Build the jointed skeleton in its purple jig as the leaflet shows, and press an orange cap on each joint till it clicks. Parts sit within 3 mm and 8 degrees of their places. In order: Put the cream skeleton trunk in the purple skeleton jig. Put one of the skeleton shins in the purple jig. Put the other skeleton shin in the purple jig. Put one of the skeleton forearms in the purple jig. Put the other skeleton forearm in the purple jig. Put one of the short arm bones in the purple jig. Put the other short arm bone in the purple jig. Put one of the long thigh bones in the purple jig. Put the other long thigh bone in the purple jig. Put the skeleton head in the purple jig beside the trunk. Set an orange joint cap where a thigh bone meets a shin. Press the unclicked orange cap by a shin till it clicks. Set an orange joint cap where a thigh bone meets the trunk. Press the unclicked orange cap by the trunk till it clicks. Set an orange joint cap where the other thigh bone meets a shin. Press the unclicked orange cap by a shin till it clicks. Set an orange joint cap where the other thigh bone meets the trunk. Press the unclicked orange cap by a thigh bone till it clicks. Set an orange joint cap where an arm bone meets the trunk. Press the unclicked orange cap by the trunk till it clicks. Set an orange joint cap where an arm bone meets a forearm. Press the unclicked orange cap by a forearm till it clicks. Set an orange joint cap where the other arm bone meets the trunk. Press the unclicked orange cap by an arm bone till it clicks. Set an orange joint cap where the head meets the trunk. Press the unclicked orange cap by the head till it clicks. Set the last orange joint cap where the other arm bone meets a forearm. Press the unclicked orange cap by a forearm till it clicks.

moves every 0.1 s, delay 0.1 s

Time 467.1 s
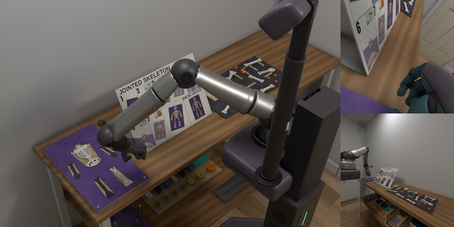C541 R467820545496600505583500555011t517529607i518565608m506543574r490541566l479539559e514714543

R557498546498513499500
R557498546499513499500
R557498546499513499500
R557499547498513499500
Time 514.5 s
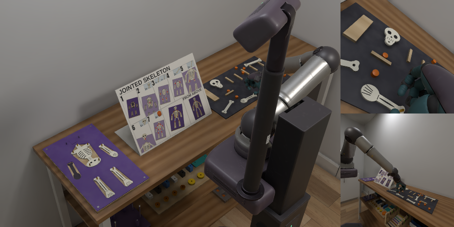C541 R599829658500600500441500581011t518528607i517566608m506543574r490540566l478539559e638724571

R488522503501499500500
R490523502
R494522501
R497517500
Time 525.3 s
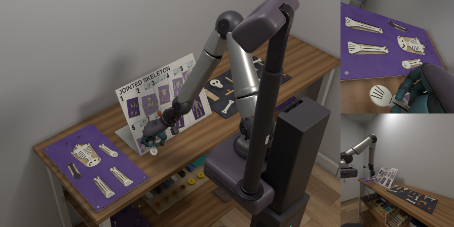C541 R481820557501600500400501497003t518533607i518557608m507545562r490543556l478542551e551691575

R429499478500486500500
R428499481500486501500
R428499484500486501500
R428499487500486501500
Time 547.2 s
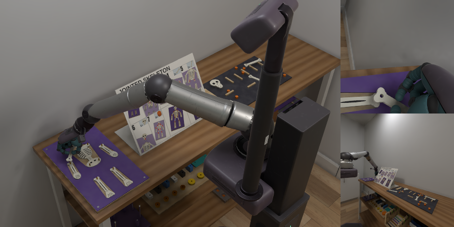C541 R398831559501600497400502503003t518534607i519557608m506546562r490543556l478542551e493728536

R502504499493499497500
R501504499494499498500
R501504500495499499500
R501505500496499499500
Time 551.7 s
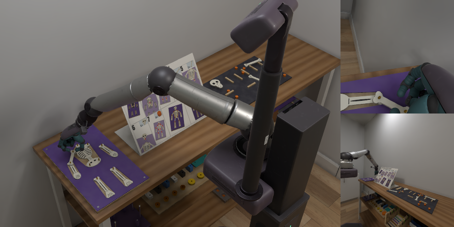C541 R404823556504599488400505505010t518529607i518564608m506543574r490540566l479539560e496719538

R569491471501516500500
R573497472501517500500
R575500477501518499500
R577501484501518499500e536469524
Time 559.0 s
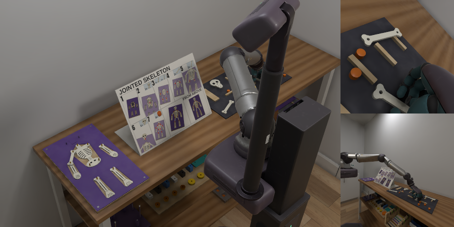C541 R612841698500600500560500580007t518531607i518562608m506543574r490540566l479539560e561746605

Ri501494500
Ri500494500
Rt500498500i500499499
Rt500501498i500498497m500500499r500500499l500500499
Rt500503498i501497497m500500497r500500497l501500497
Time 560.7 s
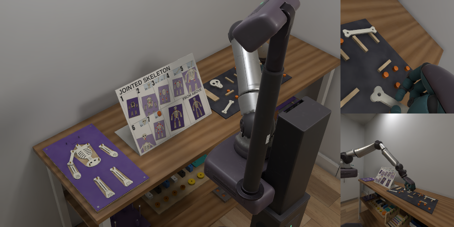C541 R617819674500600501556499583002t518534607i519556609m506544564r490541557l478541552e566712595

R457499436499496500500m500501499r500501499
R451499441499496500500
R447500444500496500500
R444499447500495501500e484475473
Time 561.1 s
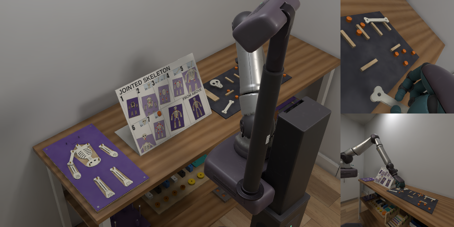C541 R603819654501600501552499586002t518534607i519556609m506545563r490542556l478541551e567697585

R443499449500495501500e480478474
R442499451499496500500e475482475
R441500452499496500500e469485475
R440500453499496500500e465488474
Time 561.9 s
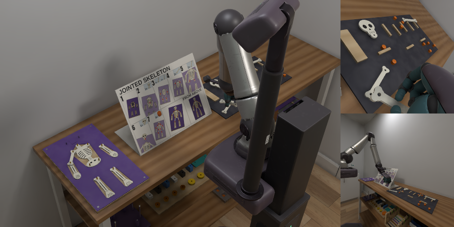C541 R565819623500600501543499590002t518534607i519556609m506545563r490542556l478541551e549686568

R440500453499495500500e463496463
R440500454500495500500e466496462
R440500454500496501500
R440500454500496501500
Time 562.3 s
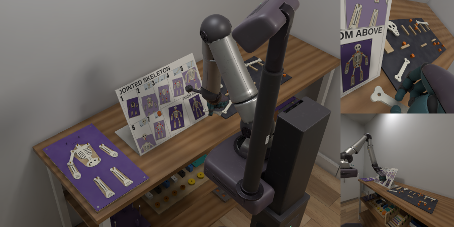C541 R545819608501600501538499592002t518534607i519556609m506545563r490542556l478541551e537684556

R441500453499496500500
R441500453499496500500
R441500453500496500500
R440500453500496500500
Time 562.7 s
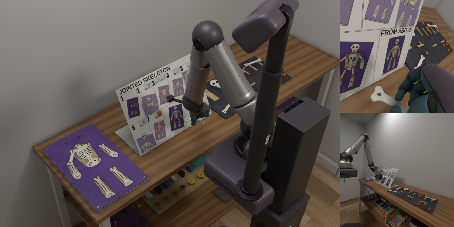C541 R526819593500600501534499594002t518534607i519556609m506545563r490542556l478541551e530683545

R440500454500495500500
R441500454499495500500
R441500454499495501500
R440500455499496501500
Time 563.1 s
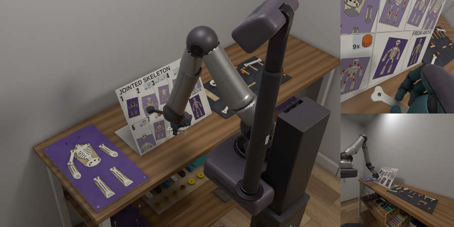C541 R506819579501600501529499596002t518534607i519556609m506545563r490542556l478541551e525684539

R438499457500496501500e480511485
R437499459500496500500e478514486
R435500463500496500500e477517488
R433500467499495500500e476520492
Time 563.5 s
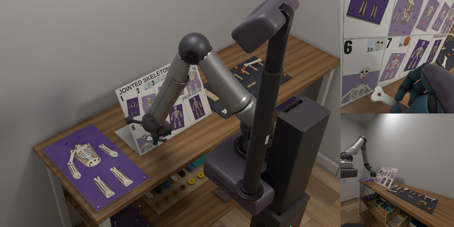C541 R486819565500600501525499597002t518534607i519556609m506545563r490542556l478541551e519687534

R431500474499496501500
R428499482499496501500
R428499493500496501500
R428499505500495500500
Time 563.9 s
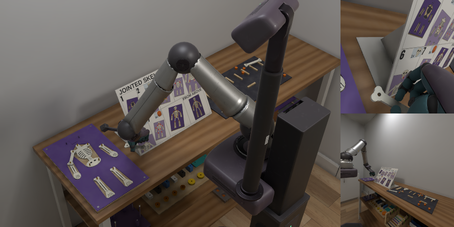C541 R463819557500600500521500598002t518534607i519556609m506545563r490542556l478541551e511694532

R431499518500495500500
R435499531500495501500e477536513
R439501539500496501500e478539515
R441504543500496501500
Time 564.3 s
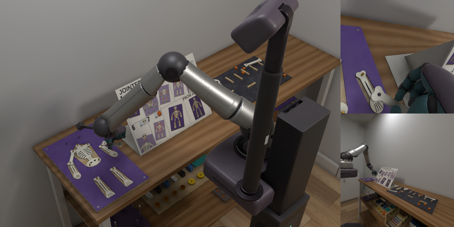C541 R440819563501600500515500599002t518534607i519556609m506545563r490542556l478541551e503705536

R448511541
R458520534501498501500
R472525524
R484526514
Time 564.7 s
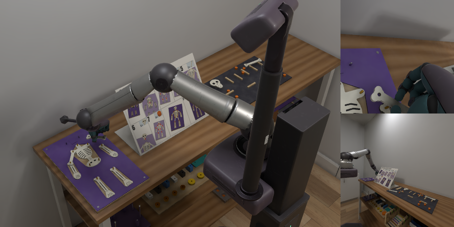C541 R424823575501600500513500599002t518534607i519556609m506545563r490542556l478541551e496720541

R493521507
hold
hold
R501501500
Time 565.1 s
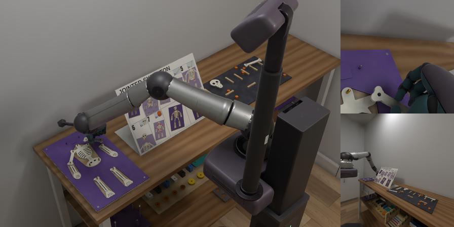C541 R421830578501600501512499599002t518534607i519556609m506545563r490542556l478541551e493729542

hold
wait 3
R502499500
R503499501
hold
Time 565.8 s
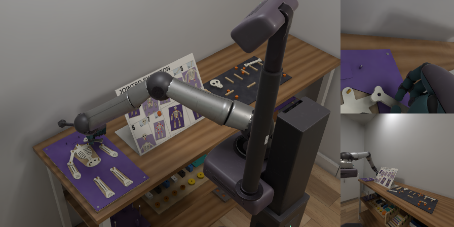C541 R421830578500600501512499599002t518534607i519556609m506545563r490542556l478541551e493730542

hold
hold
hold
R502500499500500502500
R502502499500500503500
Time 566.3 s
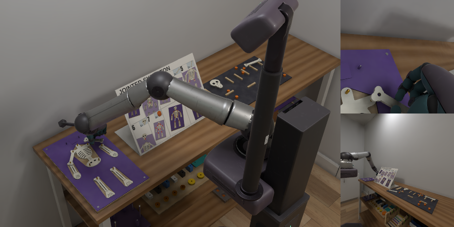C541 R421830578500600501512499599002t518534607i519556609m506545563r490542556l478541551e493729542

R503505499500500504500
R503507499500501505500
R502507500
R502506500
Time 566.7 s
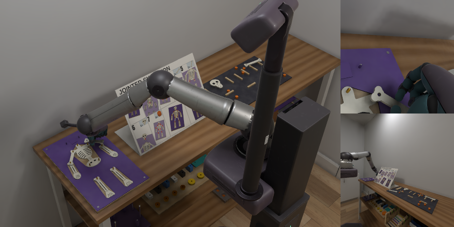C541 R421832578496600501513500599002t518534607i519556609m506545563r490542556l478541551e494728542

R502504500500500501500
hold
hold
R501499500
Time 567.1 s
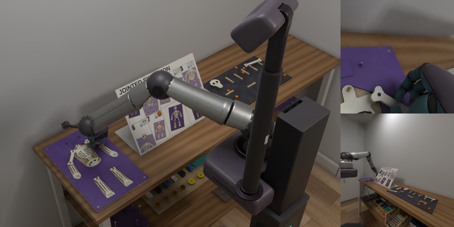C541 R421834578495600501513500599002t518534607i519556609m506545563r490542556l478541551e494729542

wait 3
R501499500
R501501500
R501503500
R501506500
R501508500
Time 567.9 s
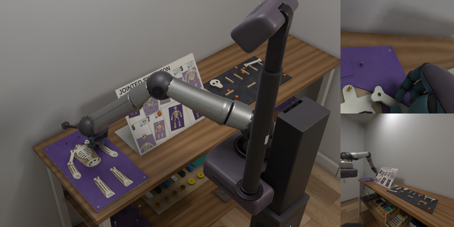C541 R421835578495600501513500599002t518534607i519556609m506545563r490542556l478541551e493729542

R501508500
R502506500
hold
hold
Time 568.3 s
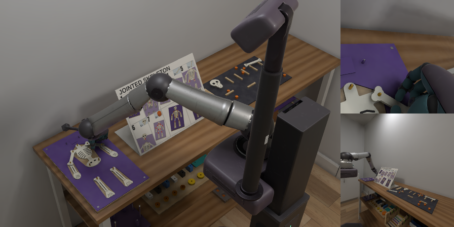C541 R421837578495600501513500599002t518534607i519556609m506545563r490542556l478541551e493731542

hold
R501499500t501504498i501495498r500501500
Rt500501499i500498499
Rt500499500i500501500r500499500
Rt500496500i500504500r500499500
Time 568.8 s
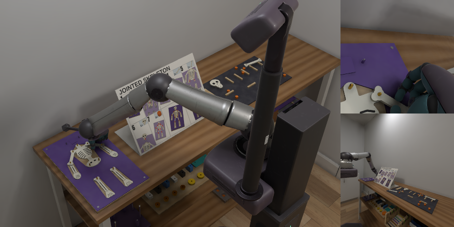C541 R421837578495600501513500599002t518533607i519556609m506545563r490543556l478541551e493732542

Rt500494500i500506500
Rt500497500i499507500m500499505r500500503l500500503
Ri499504499m500499506r500499504l500499503
Rm500500506r500499507l501498506
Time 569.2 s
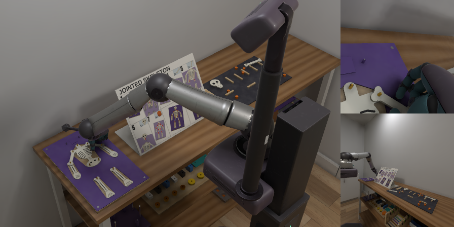C541 R421837578495600501513500599010t518528607i518562609m506545564r490542557l478541551e493732543

Rt500501500m500500506l500499504
Rm500499505r500500504l500500503
Rm500500502l500500502
Rm500500502r500500502
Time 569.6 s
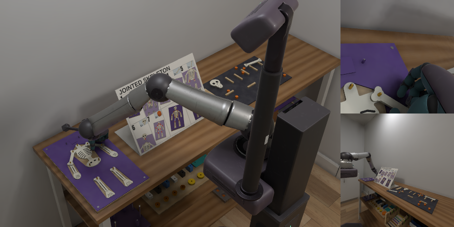C541 R421837578495600501513500599010t518529607i518564608m506544572r490541564l478540557e493732543

R501497500
R501491500l500500501e501495496
R502482499
R506468496500498500500
R512457490500496499500
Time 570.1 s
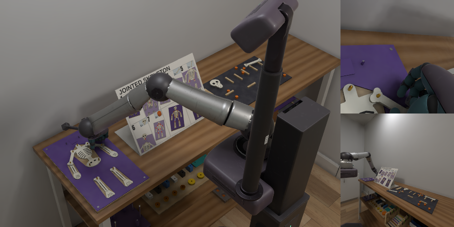C541 R421835578494600501513500599009t518530607i518564608m507544574r490541566l478540559e493730542

R524456479500492499500
R537462468500490499500
R548475459500488499500l501499501e526444481
R555486454500487499500e526450477
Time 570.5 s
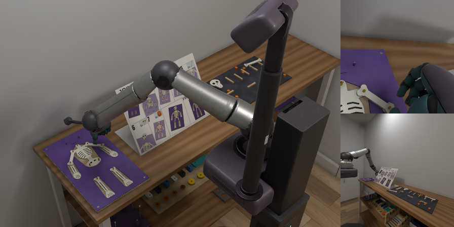C541 R427823572495600500506500600009t518530607i518564608m507544574r490541566l478540559e499715540

R560494455500487498500e525456476
R564497458500487498500e526461477
R569499467500487498500e527464480
R573499475500487498500e528466482
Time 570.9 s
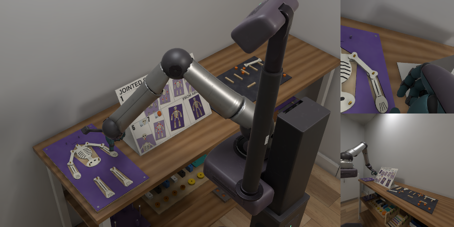C541 R445819558496600500492499600009t518530607i518564608m507544574r490541566l479539560e507699533

R575500486499487498500e529469485
R576499495499487498500e529472489
R576499507500487498500
R574499518500487498500
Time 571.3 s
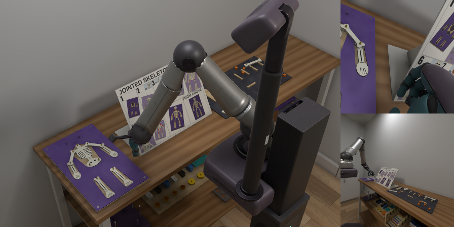C541 R468819552497600500477500597009t518530607i518564608m507544574r490541566l479539560e517689527

R568500530500487498500
R560500538500488498500
R548500541500489498500
R536500540500491499500
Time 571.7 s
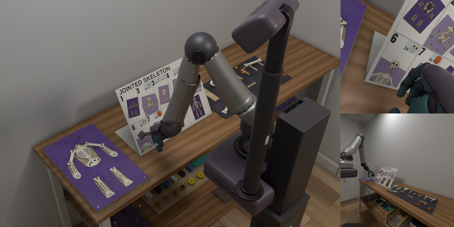C541 R489819560499600500463499593009t518530607i518564608m507544574r490541566l479539560e524683529

R524500534
R515500526
R508499516500498500500
hold
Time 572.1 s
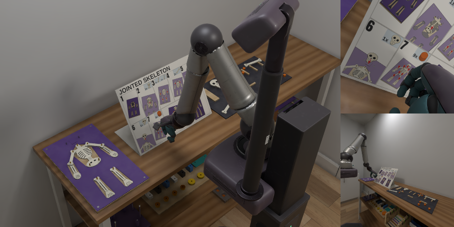C541 R499819572500600500456500590009t518530607i518564608m507544574r490541566l479539560e529682539

hold
hold
hold
B500499500
B500492500
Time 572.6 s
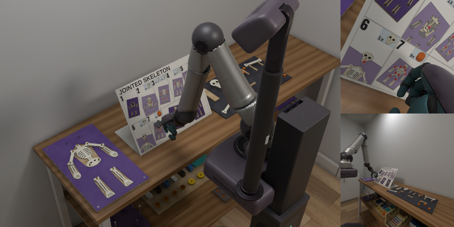C541 R499819574500600500455500589009t518530607i518564608m507544574r490541566l479539560e530682540

B500479500
B500463501
B500451501
B500443501
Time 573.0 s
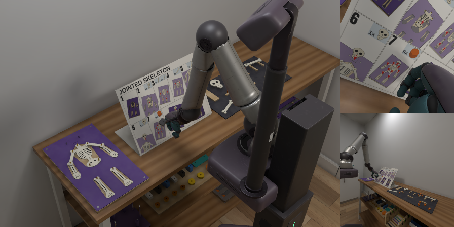C541 R505819579500600500455500589009t518530607i518564608m507544574r490541566l479539560e536682546

B500441501
R500500499 B500444501
B500451501
B500462501
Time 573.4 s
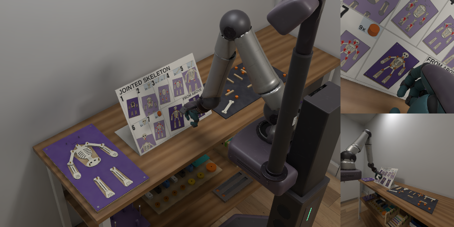C541 R525819595500600500455500589009t518530607i518564608m507544574r490541566l479539560e555682561

B500477501
B500492500
hold
hold
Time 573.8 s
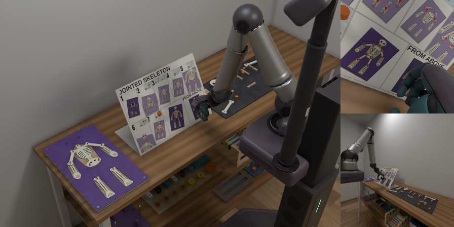C541 R533819603500600500455500589009t518530607i518564608m507544574r490541566l479539560e563682569

hold
hold
hold
hold
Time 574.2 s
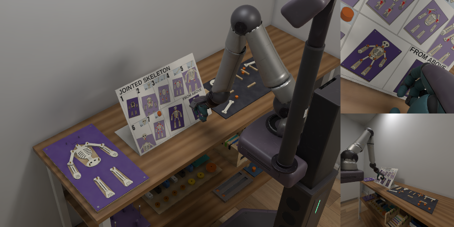C541 R532819602500600500455500589009t518530607i518564608m507544574r490541566l479539560e563682568

hold
R506501505500499500500t500499500i500501500
R513502512500497500500
R524505523500493500500
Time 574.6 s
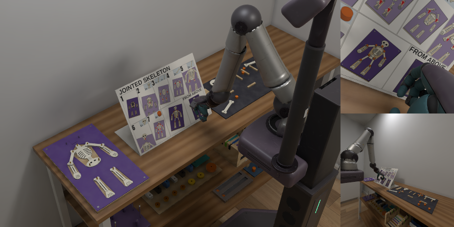C541 R533819602500600500454500589009t518530607i518564608m507544574r490541566l479539560e563682569

R534507533500488500500
R542510542500483500500
R547511546499480501500
R550512549499478501500
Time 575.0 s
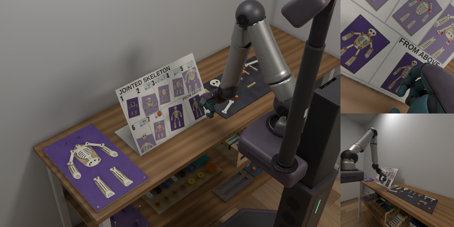C541 R541821612501600500445500584011t518529607i518565608m506544574r490541566l479539560e569683582

R552512551499477501500
R553512551500476501500
R553512551500477501500
R549511546501480501500
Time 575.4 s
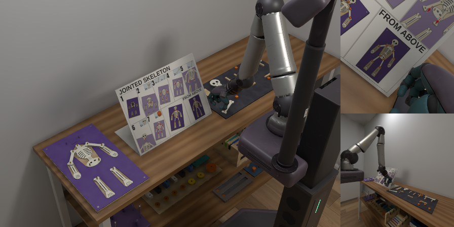C541 R556826628500600499426501567011t518529607i518565608m506544574r490541566l479539560e592688603

R543509540501483500500
R533506531501488500500
R524504523
R514502514
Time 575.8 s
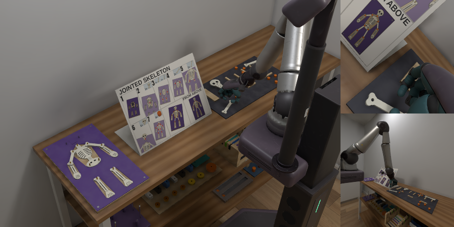C541 R570829641500600499414500551011t518529607i518565608m506544574r490541566l479539560e621695611

R507501506
hold
hold
hold
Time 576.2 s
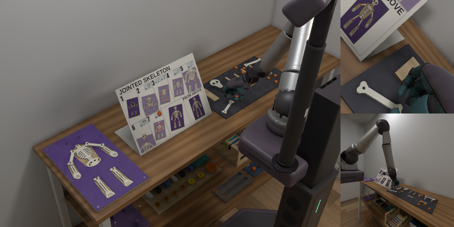C541 R574830645500600500413500549011t518529607i518565608m506544574r490541566l479539560e628698612

hold
hold
hold
R499499498
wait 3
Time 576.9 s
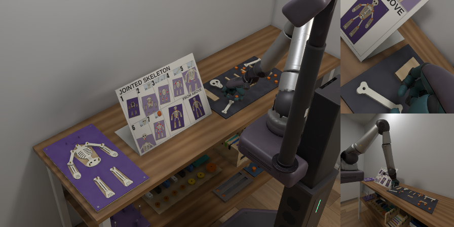C541 R573830645500600500413500549011t518529607i518565608m506544574r490541566l479539560e628698612

hold
R497504499
R494509498
R490516498501499500500
R489522497
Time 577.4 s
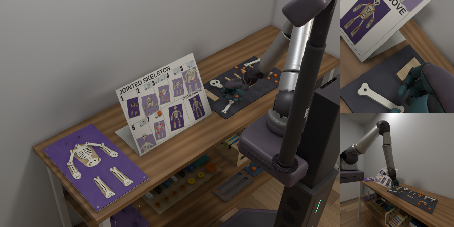C541 R572831644500600500413500549011t518529607i518565608m506544574r490541566l479539560e626699613

R491523497
R495522498
R498517499
R500512499
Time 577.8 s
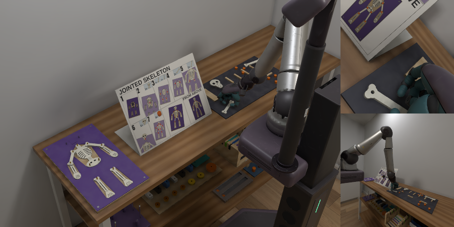C541 R569838644500600500412500548011t518529607i518565608m506544574r490541566l479539560e620703618

hold
hold
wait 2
Rt500505500i501495500
hold
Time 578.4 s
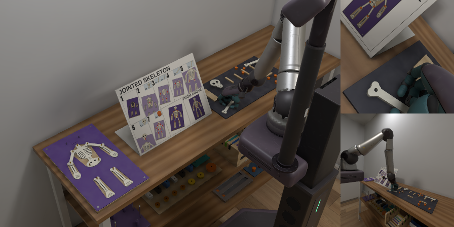C541 R569841644500600501412500548011t518529607i518565608m506544574r490541566l479539560e618706620

Ri500495500
Ri500495500
Ri500495500
Rt500502500i501495500
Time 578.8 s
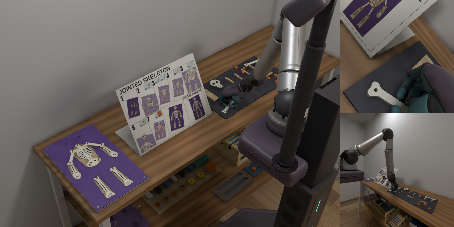C541 R569841644500600501412500548003t518534607i518559608m507544574r490541566l479539560e618706620

Rt500499499i500499499
Rt500502498i501497498m500500498r500500499l500501498
R501499499m500500497r500500497l500500497
R500493499t500504498i501496498m500500497
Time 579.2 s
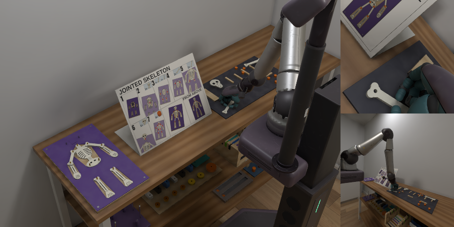C541 R569841644500600501412500548002t518533606i519557608m507544573r490541565l479539559e618706620

R500485499t500505498i500495498m500500497r500500497l501500497
R499472498500499500500t500506497i500494497m500500497r500500497
R497461495i501494497m500500497l501501498
R489453486500496500500m500500497r500500497l500500498
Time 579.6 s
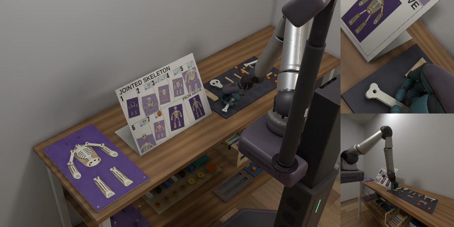C541 R569835644500600501412500548002t518534606i518557608m507544569r490540561l479539555e619703618

R481451474500494500500
R470461461500491500500m500500497r500500497l500500498
R462474450500489500500
R457487443500488500500m500500497r499501498l500501498
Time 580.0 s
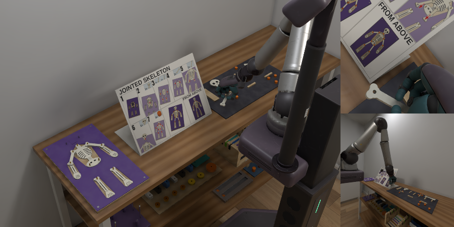C541 R563821635500600501409500542002t518534606i519557608m507544566r491540558l479539553e623692608

R455494440500488500500
R455498439500488500500
R454499439499488500500m500501499r500501499l500501499
R454500439499488500500
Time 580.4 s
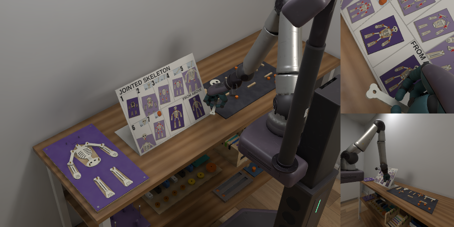C541 R548819617500600501404500529002t518534606i519557608m507544563r490541557l478540552e606686602

R453499440500488500500
R452499441500488500500r500502499l500501500
R450499443500489500500
R448500445500489500500
